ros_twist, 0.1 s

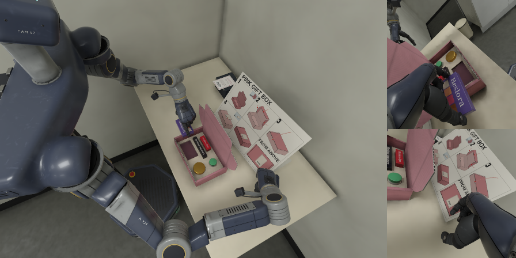R 604 -240 983, 4 8 -100, 42 90 9, 27, tips 15 18 124, 15 76 125, 6 44 74, -10 40 66, -21 39 60. L 363 94 966, 3 1 -100, -23 97 0, 65, tips 15 7 124, 15 -100 125, 6 -45 63, -10 -43 56, -22 -41 51. Base. Camera 319 -429 1779, 9 52 -85, 98 -18 -1

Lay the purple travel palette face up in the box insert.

right_twist: {linear: {x: 0.000, y: 0.000, z: 0.000}, angular: {x: 0.00, y: 0.00, z: 0.00}}
right_gripper: {position: 0.027}
right_thumb: {thumb_x: 0.000, thumb_y: 0.000, thumb_z: 0.000}
right_index: {index_x: 0.000, index_y: 0.000, index_z: 0.000}
right_middle: {middle_x: 0.000, middle_y: 0.000, middle_z: 0.000}
right_ring: {ring_x: 0.000, ring_y: 0.000, ring_z: 0.000}
right_little: {little_x: 0.000, little_y: 0.000, little_z: 0.000}
left_twist: {linear: {x: 0.008, y: -0.221, z: -0.005}, angular: {x: 0.02, y: -0.02, z: 0.10}}
left_gripper: {position: 0.049}
left_thumb: {thumb_x: 0.000, thumb_y: 0.000, thumb_z: 0.000}
left_index: {index_x: 0.000, index_y: 0.000, index_z: 0.000}
left_middle: {middle_x: 0.000, middle_y: 0.000, middle_z: 0.000}
left_ring: {ring_x: 0.000, ring_y: 0.000, ring_z: 0.000}
left_little: {little_x: 0.000, little_y: 0.000, little_z: 0.000}
cmd_vel: {linear: {x: 0.000, y: 0.000}, angular: {z: 0.00}}
